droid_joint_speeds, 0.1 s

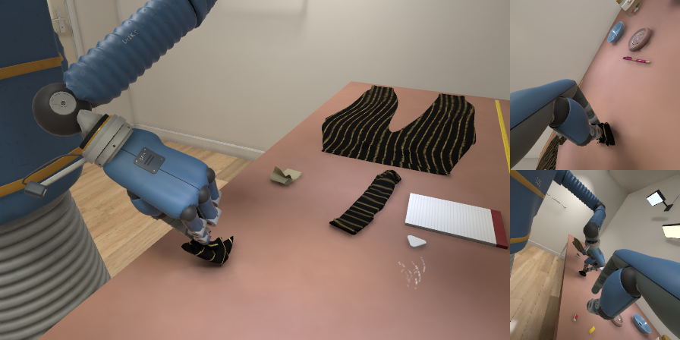R joints 89 90 70 118 -33 -38 -85, 471 -333 194, 15 40 -91, 30 85 42, 7, tips 26 52 198, 29 98 200, 10 70 120, -18 65 106. L joints 92 6 61 107 -131 -97 100, 591 51 92, 6 47 -88, -100 1 -6, 0, tips 27 -60 198, 30 -85 201, 11 -72 101, -18 -69 90. Torso joints 297. Camera 952 -403 521, -42 78 -46, 88 47 0

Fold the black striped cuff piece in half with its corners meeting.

[0.04, 0.02, 0.03, 0.02, -0.05, -0.03, 0.09, 0.96, 0.000, 0.000, 0.000, 0.000, 0.000, 0.000, 0.000, 0.000, 0.000, 0.000, 0.000, 0.000, -0.14, -0.21, 0.03, -0.29, 0.03, -0.09, -0.06, 1.00, 0.000, 0.000, 0.000, 0.000, 0.000, 0.000, 0.000, 0.000, 0.000, 0.000, 0.000, 0.000, -0.028]
